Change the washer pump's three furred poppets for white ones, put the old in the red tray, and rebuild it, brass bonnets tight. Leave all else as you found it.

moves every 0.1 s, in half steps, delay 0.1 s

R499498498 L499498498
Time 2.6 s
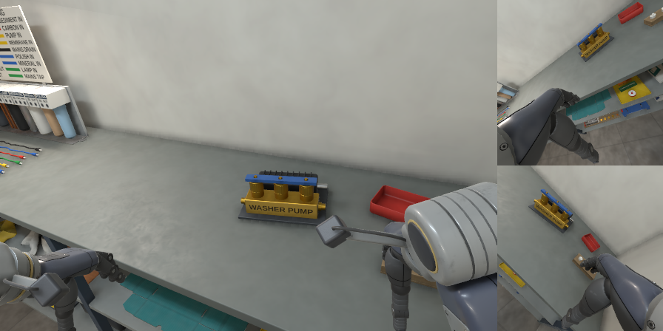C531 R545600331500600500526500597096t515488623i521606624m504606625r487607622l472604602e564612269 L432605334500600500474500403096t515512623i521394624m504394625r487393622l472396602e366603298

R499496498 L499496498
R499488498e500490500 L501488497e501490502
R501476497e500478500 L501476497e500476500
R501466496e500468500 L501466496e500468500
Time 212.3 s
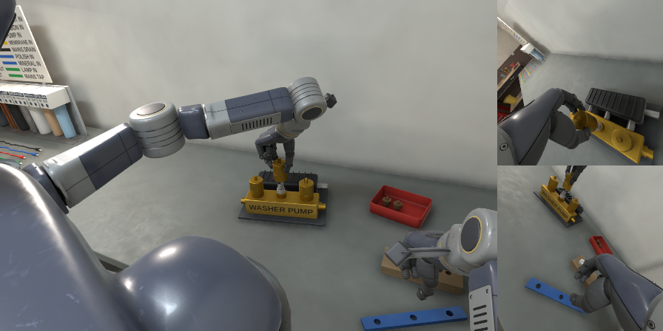C531 R565624349500600500500500600028t515526625i524568626m507569626r490541566l478539559e545604256 L512608433500600500561500421030t516475624i524430625m506430625r489457556l478458551e451562401

hold
R497498500
hold
hold
hold
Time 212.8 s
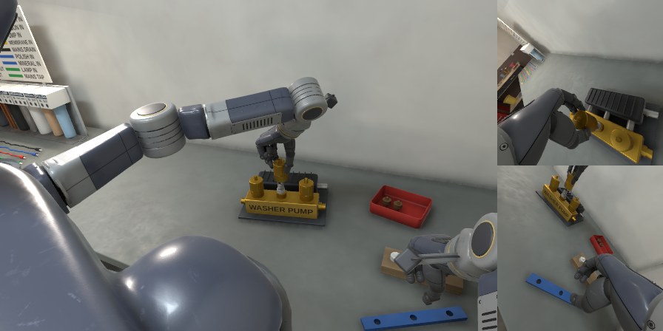C531 R566625348500600500499500600028t515526625i524568626m507569626r490541566l478539559e545605256 L512608433500600500561500420030t516475624i524430625m506430625r489457556l478458551e451562401

hold
R494498500 L493498502
R493498502
hold
hold
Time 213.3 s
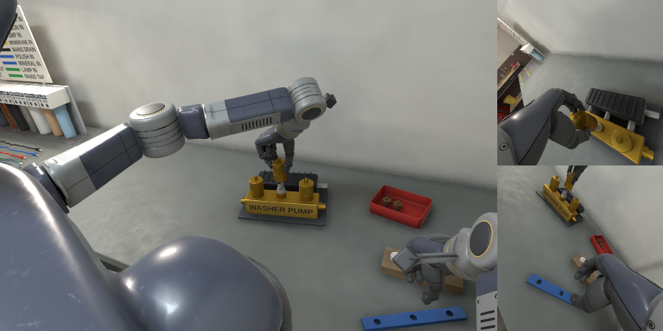C531 R566625349500600500500500600028t515526625i524568626m507569626r490541566l478539559e545605256 L512609434500600500561500420030t516475624i524430625m506430625r489457556l478458551e450562401

hold
L496518499t500485496
L496538499
L496546499
L496544499
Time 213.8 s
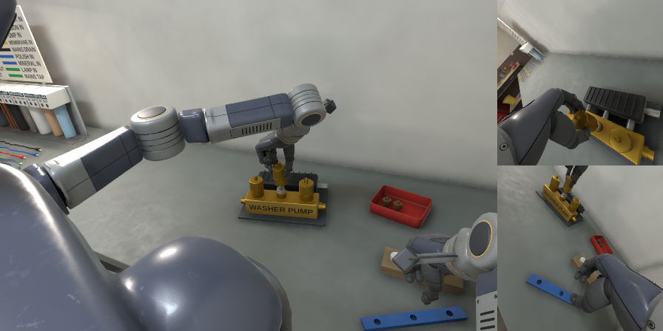C531 R566625348500600500499500600028t515526625i524568626m507569626r490541566l478539559e545605256 L512613434500600500561500420030t516475624i524430625m506430625r489457556l478458551e450564401

L496534499e504512498
L496520499
L496506499
L496500499
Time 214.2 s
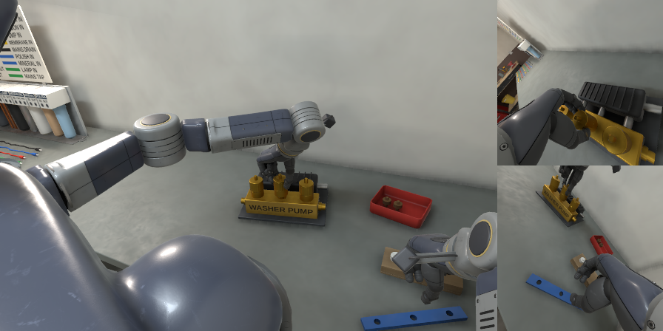C531 R566625349500600500499500600028t515526625i524568626m507569626r490541566l478539559e545605256 L512621434500600500561500420030t515475624i524430625m506430625r489457556l478458551e450568402

hold
hold
L496500499500540500500
L496500499500580500500
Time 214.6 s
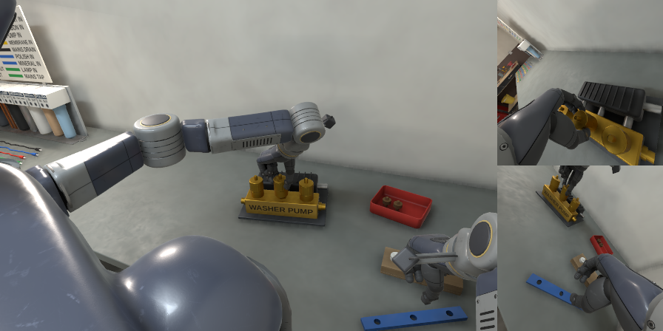C531 R566625348500600500499500600028t515526625i524568626m507569626r490541566l478539559e545605256 L512621434500600500557500418030t515475624i524430625m506430625r489457556l478458551e450568402

L496500499499596499500t501484496e412494557
L497500500499602499500
L499500499500606500500e403496543
L497500497500606500500
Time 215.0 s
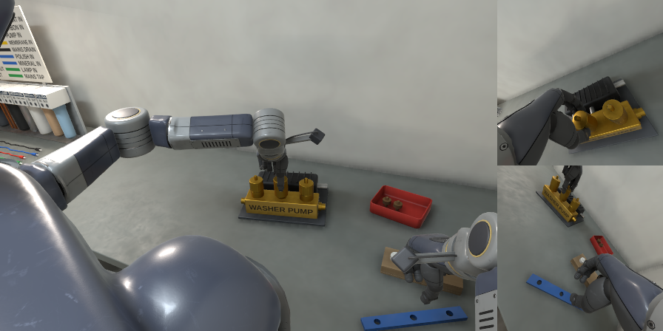C531 R566625349500600500499500600028t515526625i524568626m507569626r490541566l478539559e545605256 L511621434500600500486500401030t516475624i524430625m506431625r489457556l478458551e431567414

L497500497499600499500e417512523
Re501500501 L497500497499594499500e431506514
L497500497499588499500
L500500497499582499500e469524503
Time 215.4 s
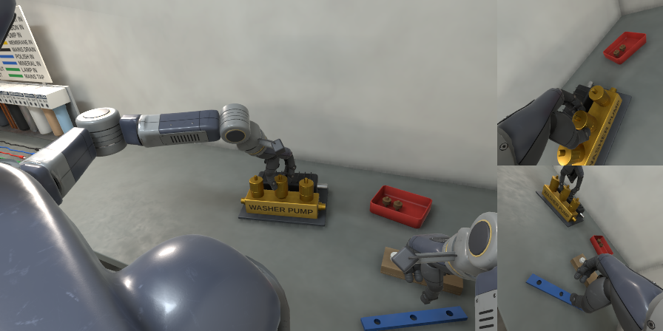C531 R566625349500600500499500600028t515526625i524568626m507569626r490541566l478539559e545605256 L511621434499600500422500438030t516475624i524429625m506430625r489457556l478458551e413568419

L500500497499578499500
L497500497501578499500
L497500497501578499500
L500500497500580500500e542526491
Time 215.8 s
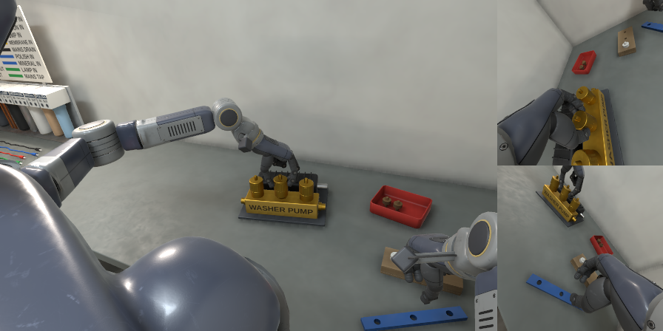C531 R566625349500600500499500600028t515526625i524568626m507569626r490541566l478539559e545605256 L511622434500600500400500493030t515475624i524430625m506430625r489457556l478458551e408574419

L498500496500582500500
L497500497500586500500
L498500496500574500500
L498500496500540500500
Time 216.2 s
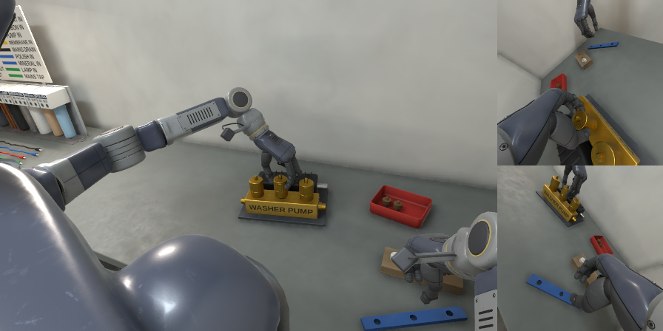C531 R566625349500600500500500600028t515526625i524568626m507569626r490541566l478539559e545605256 L511622434500600499415500552030t515475624i524430625m506430625r489457556l478458551e420578417

hold
hold
Lt501486497i499507498m501505498
L497500497503494500500t501494499i499503499m500502499
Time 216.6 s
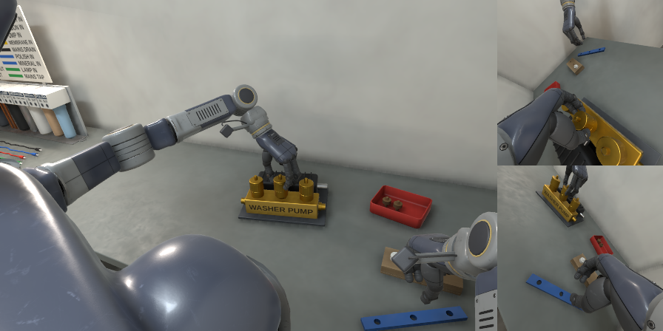C531 R566625349500600500499500600028t515526625i524568626m507569626r490541566l478539559e545605256 L511622434500600499421501561030t515476624i524431625m506431625r489457556l478458551e427577415

L497500497501464501500t500501500i500499500m500499500e455504512
L497500497501430501500t500501500i500498500m500498500
L496500499500418500500t501502500i500496500m500497500
L496498499500420497500t501503500i500496500m500496500e441486513
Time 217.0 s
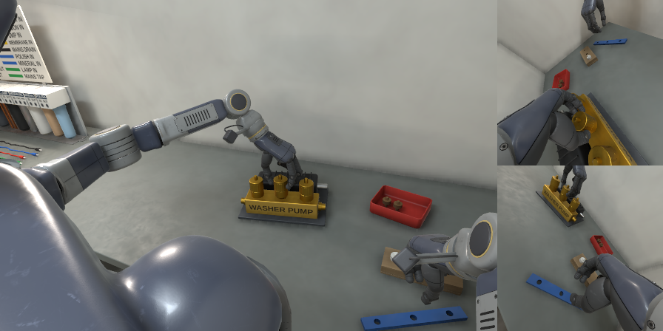C531 R566625348500600500500500600028t515526625i524568626m507569626r490541566l478539559e545605256 L511622434499600500405499530035t514479624i524429625m506429625r489457556l478458551e418577417

L497498500501420499500
L499498499500420500500m500497500r500501501l500500501
L498498496499422499500i500499500r500502504l500502504e499488501
L497498497499422499500r500501503l501503504e516504498
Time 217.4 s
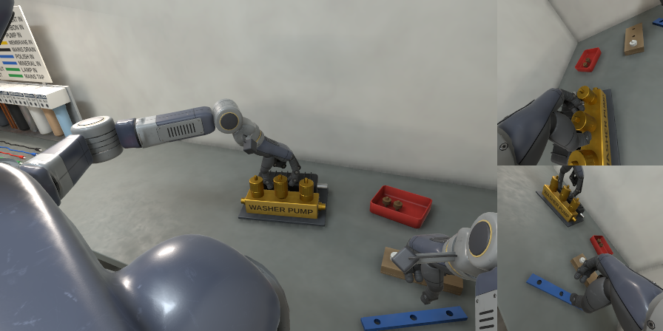C531 R566625349500600500500500600028t515526625i524568626m507569626r490541566l478539559e545605256 L511622434499600500405500470041t515481624i524426625m506425625r490458557l478458551e408572420

L497500500500418500500r500501506l501501503
L499498501500414500500t500501500
L500498500500406500500i500499500r500500504l500500502e570480487
L499500499500398500500r500500502
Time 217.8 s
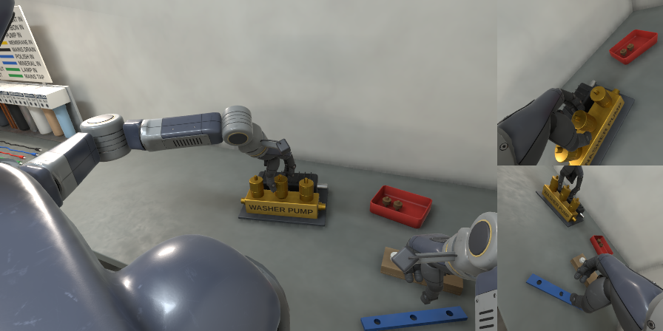C531 R566625349500600500499500600028t515526625i524568626m507569626r490541566l478539559e545605256 L511622434500600500441500419042t515482624i524425625m506424625r490459563l478460555e414571419

L499498501500392500500r500500502l500500502e601494467
L497500500499392501500t500499500r500501502l501501503
L496500499499396501500t500495500i500504500m501504500e602498448
L496500499499402501500
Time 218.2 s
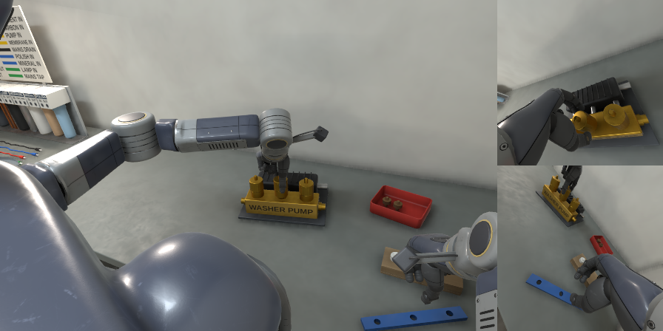C531 R566625349500600500500500600028t515526625i524568626m507569626r490541566l478539559e545604256 L512622434501600500518500402043t515482624i524424625m506424625r490460566l478461559e434569412

L497496497501420501500t500495500m500504500
L496500496501458501500t500496500i500503500m500505500
L496502499500502500500i500504500
L496500499499550499500t501490498m500504499r500500499
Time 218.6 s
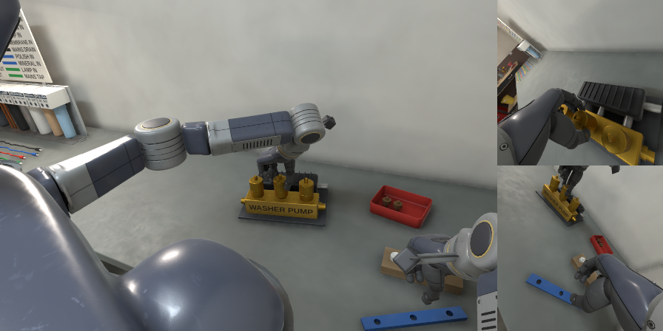C531 R566625348500600500499500600028t515526625i524568626m507569626r490541566l478539559e545605256 L512622434500600501560501420033t515477625i524428625m506429625r490460566l479461559e450570402

L496500499500584500500t503475493i499510498m499510496r500500497l500499498e423494554
L496500499500598500500t503468488i498514496m499514494l501500497
L497500500500604500500t502473491i498513497m500512496r500500497l501499497e401496549
L497500500500606500500t501475492i498514497m500512496r500500497l501499498
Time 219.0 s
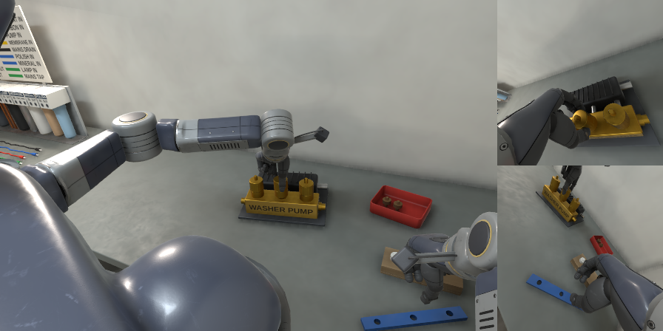C531 R566625349500600500499500600028t515526625i524568626m507569626r490541566l478539559e545605256 L511622434500600500500500400030t516474624i524429625m506430625r490460563l479461557e435569412

L499498499499606499500t501477493i499513497m500511497r500500497l501500498e409508529
L499498499499600499500t501480494i499511497m500510497r500500497l500500498
L499500499500592497500t501483495i499509498m500509497l500500498e437510511
L500498497501586499500t501485496i499508498m500508497r500499497l500500498
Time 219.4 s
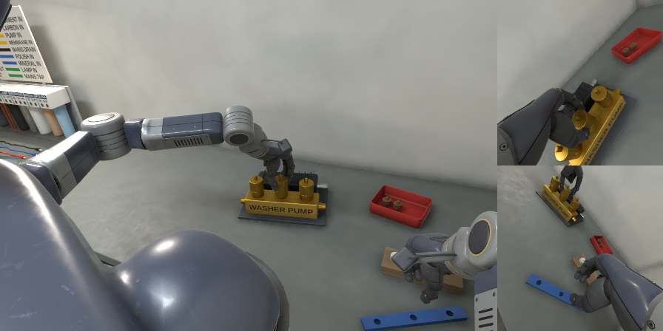C531 R566625349500600500499500600028t515526625i524568626m507569626r490541566l478539559e544604256 L511622434500600500424500435030t515474624i524429625m506430625r490460560l479460554e412571419

L500498497500580500500t501486497m500507498l500499498
L500498497500578500500r500499498l500499498
L498498496501578499500t501485496r500499499
L497498497500580500500e525526494
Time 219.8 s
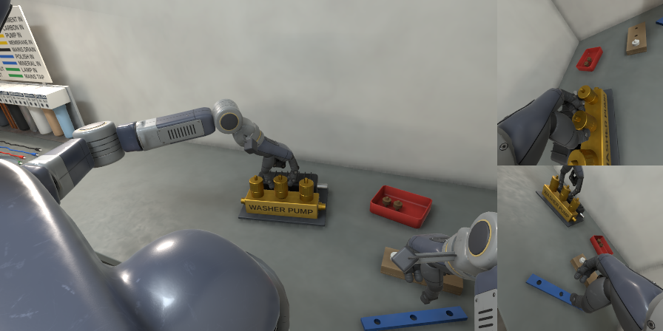C531 R566625349500600500500500600028t515526625i524568626m507569626r490541566l478539559e544604256 L511622434500600500402500482031t514475624i524429625m506430625r490459557l478459552e408575419

L498500496500582500500
L498498496500584500500t501484496r500499499l500499499
L497500497500584500500
L497500494501564499500t501492498i499504499m500503499e572482483
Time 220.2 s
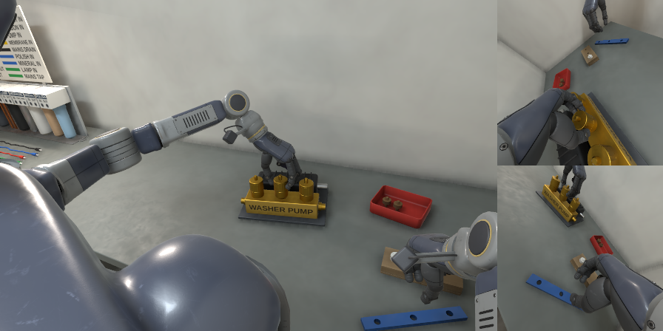C531 R566625349500600500500500600028t515526625i524568626m507569626r490541566l478539559e545605256 L511622434500600500410500543031t514475624i524429625m506430625r490458556l478458551e417579417

L497498494501530499500t500501500i500499500m500499500r500501501l500501501
L497498497501486501500t500501500i500498500m500498500
L496498499501442501500t500502500i500496500m500497500
L494500497500420500500t501502500i500496500m500496500e421508519
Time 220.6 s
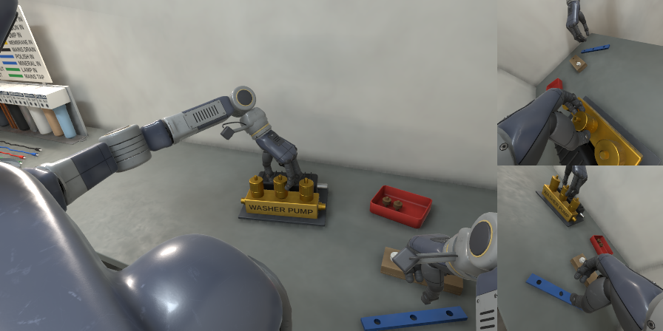C531 R566625349500600500499500600028t515526625i524568626m507569626r490541566l478539559e545605256 L512622434500600500414500550035t513479624i524428625m506429625r490459557l478459552e424577416

L494498497500418500500t501502500m500496500
L497498500500420500500t501503500i500499500r500500502l501500501
L499498499499422499500l501500503
L499500499499422499500m501499500r500501505l500501503
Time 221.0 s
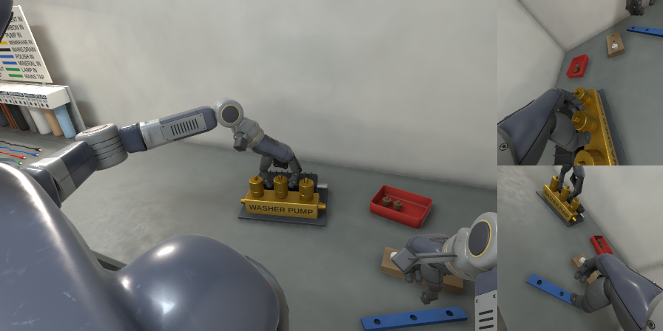C531 R566625349500600500500500600028t515526625i524568626m507569626r490541566l478539559e545605256 L511622434500600500401500484042t515482624i524425625m506425625r490459559l478459553e408575419

L499500499500422500500l500501505
L499498499500420500500
L499498499500414500500r500500502l501501504
L499498499500408500500r500500502l500500502e562476490
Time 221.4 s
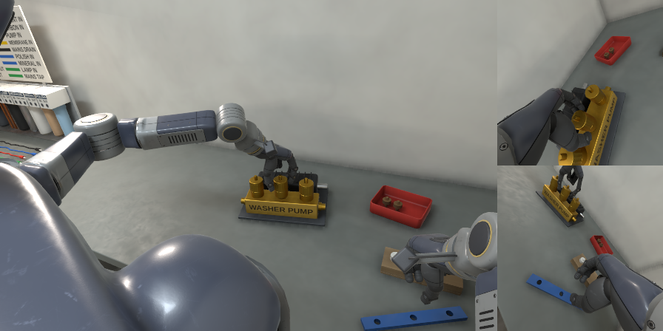C531 R566625349500600500499500600028t515526625i524568626m507569626r490541566l478539559e545605256 L511622434499600500424499436043t515482624i524425625m507424625r490460563l478460558e410570419

L499498499500402500500r500500502l501500501
L497498500500394500500r500500502
L497500500500392500500e604498461
L499500499500394500500t500495500i500504500m500505500
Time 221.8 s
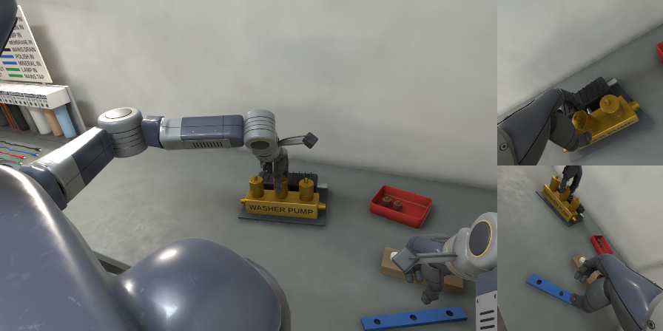C531 R566625349500600500499500600028t515526625i524568626m507569626r490541566l478539559e545605256 L511622434500600500490500401043t515482624i524425625m507424625r490460565l479461559e426568416

L497500497499400501500
L494502497499408501500t500495500m500505500
L494500497499442501500t500496500i500503500m500504500e560500455
L494500497500484500500t500501500i500503501m499500500
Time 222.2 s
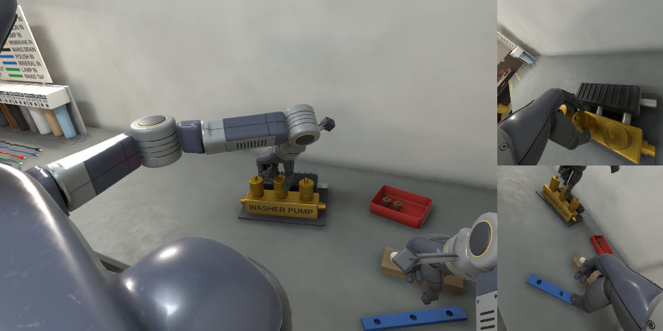C531 R566625349500600500500500600028t515526625i524568626m507569626r490541566l478539559e545605256 L512622434500600500557500418034t515478625i524429625m507429625r491460566l479461559e447569404

L496500499500532500500t501487497i499505499m499507498r500500499
L496500499500572500500t503473491i498511497m499513495r500500497l500500497
L496498499500594500500t503467488i498515495m500515494e413490556
L497498500500602500500t502472490i499514496m500513495r500500497
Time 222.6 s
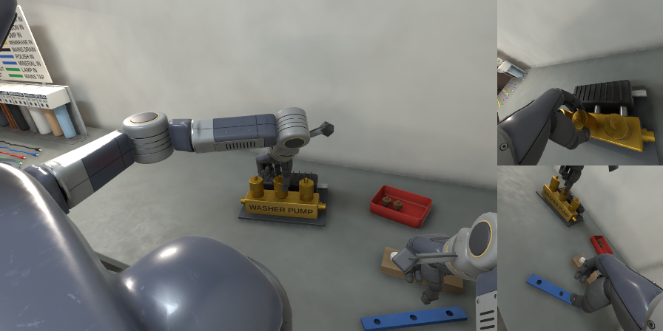C531 R566625349500600500499500600028t515526625i524568626m507569626r490541566l478539559e545605256 L511622434500600500527500404030t516475624i523429625m505431625r491460564l479461557e442568408

L499498499499606499500t501473491m500514495r500500497l501500498e403498543
L499498499499606499500t501475492m500513496l501499498
L499498499500602497500t500483496i499509498m500509498r500500497l500499498e413508524
L500498497500596497500t500486497i499508499m500507498l500500498e430502516
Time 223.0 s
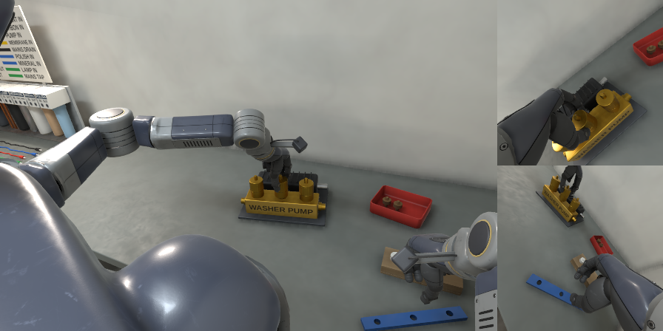C531 R566625349500600500499500600028t515526625i524568626m507569626r490541566l478539559e545605256 L511622434500600500442500419030t515475624i524430625m506430625r491460560l479460554e416568419

L498498496500590500500t500489497i499506499m500506498r499499497l500500498
L498498496500582500500t500488497i499507499m501507498l500499498
L498498496500578497500t500487497i499508498e483532500
L498498496499578499500t501484496i499509498m500509497r500499499l500499499
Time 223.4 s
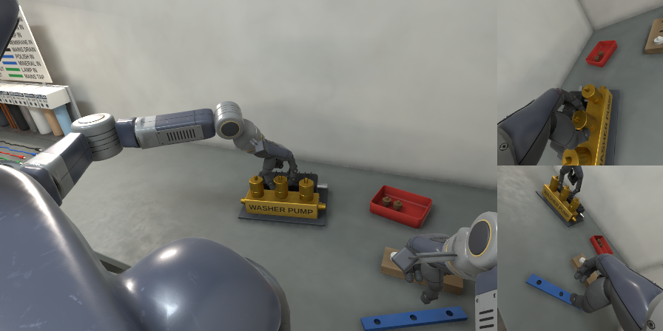C531 R566625349500600500499500600028t515526625i524568626m507569626r490541566l478539559e545605256 L511622434500600500407500463031t514476624i524429625m506430625r490459557l479459552e409571420

L498498496500578500500r500498499l500499499
L498498496500580500500
L498498496500582500500
L498500496500584500500e577496483
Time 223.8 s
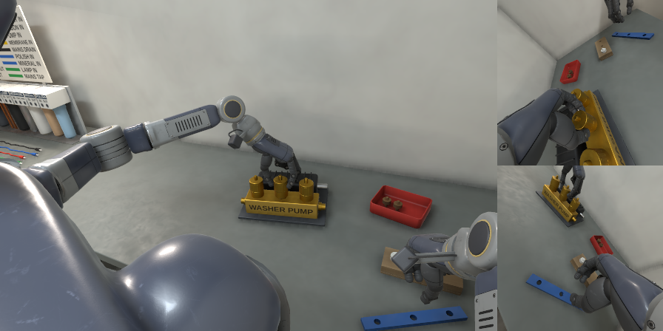C531 R566625349500600500500500600028t515526625i524568626m507569626r490541566l478539559e545605256 L511622434500600500402500522031t514476624i523430625m506430625r490458556l478458551e412578418

L497498494501576499500
L497498494501544499500
hold
hold
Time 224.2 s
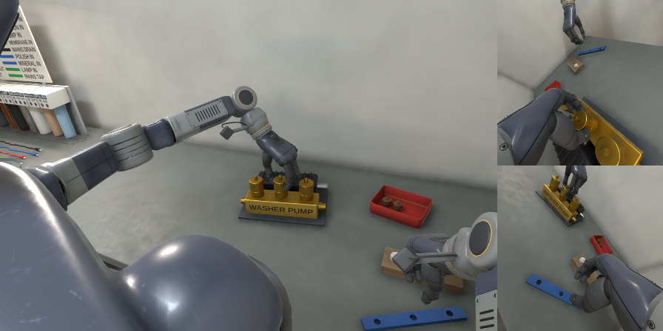C531 R566625349500600500499500600028t515526625i524568626m507569626r490541566l478539559e545605256 L512622434501600500421501561031t514476624i523431625m506431625r490458556l478458551e425577415

Lt502484496i499507498m500507498
L496498496501496501500t501493499i500503499m500503499
L496498496500464503500t500501500i500499500m500499500
L496498496500430503500t500502500i500498500m500498500e430508518
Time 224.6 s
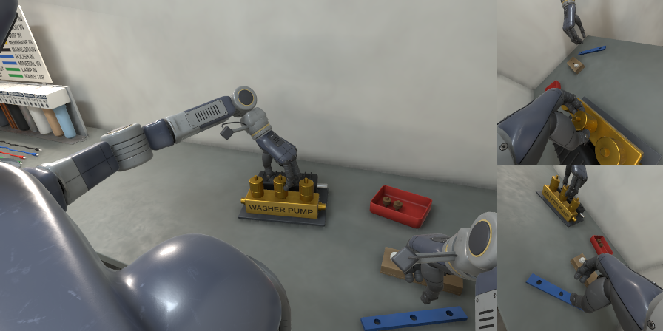C531 R566625349500600500499500600028t515526625i524568626m507569626r490541566l478539559e545605256 L512622434500600500418500557032t513478624i523431625m506431625r490458556l478458551e425577415

L494498497500418500500t501502500i500496500m500497500
L496498499501418499500t501503500i500496500m500497500
L497500500501420499500i500497500m500497500e461470509
L499500499499422499500t500502500
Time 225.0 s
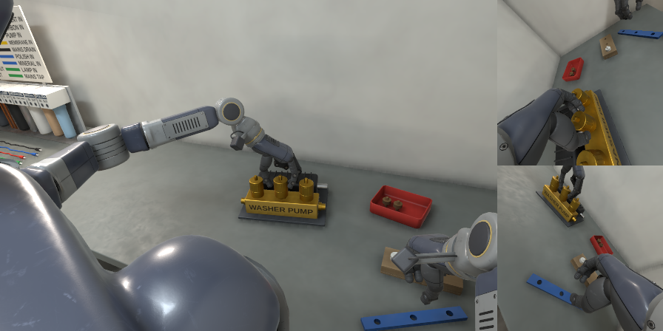C531 R566625348500600500500500600028t515526625i524568626m507569626r490541566l478539559e545605256 L511622433500600500400500500039t514481624i523426625m506427625r490458556l478458551e411577419

L499500499499424499500t501501500i500499500r500502503l500500503e499486501
L499498499500422500500m500499500r500502506l501502505e516500498
L499498499500416500500i500499500l501503504
L497498500500412500500r500500502l500502504
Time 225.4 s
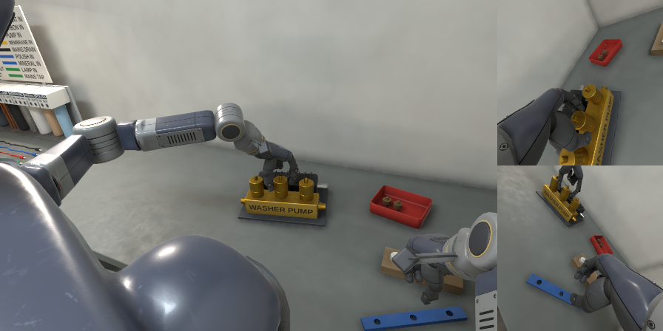C531 R566625349500600500500500600028t515526625i524568626m507569626r490541566l478539559e545605256 L511622433500600500418500443042t515482624i523425625m506425625r490460561l479459555e409572419

L497498500500406500500r500500502l500501503
L499498499500398500500r500500502e584488478
L500498500500394500500r500500502l501500502
L497500500499392501500t500499500m501501500r500500503e605494457
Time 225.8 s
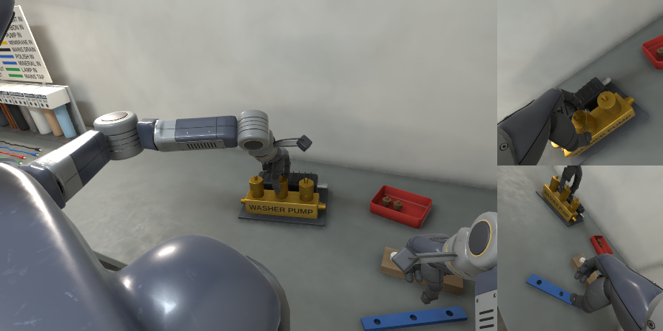C531 R566625349500600500499500600028t515526625i524568626m507569626r490541566l478539559e545605256 L511622434501600500477500403043t515482624i523425625m506425625r490460563l478461558e423570417

L496502499499396501500t500495500i500504500m501505500
L496498499501402501500m500505500
L496500496499420501500t500495500i500504500m500505500
L496500496499458501500t500501500i500504500m500503500
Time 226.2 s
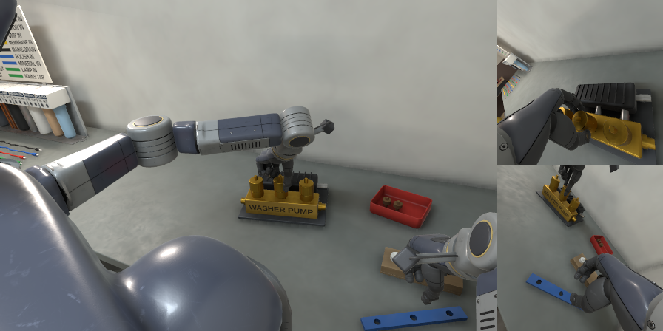C531 R566625349500600500500500600028t515526625i524568626m507569626r490541566l478539559e545605256 L512622434500600500551500414035t515478624i523428625m506429625r490460566l479461560e445570406

L496500499500502500500t501498499i500501500m500502499
L497500500500550500500t502482496i499508499m499509497r500500498l500500498e457498533
L496500499500584500500t503468489i498514496m499515494r500500497l500500497
L496498499500598500500t503466487i498516495m500517493r500500497e405492556
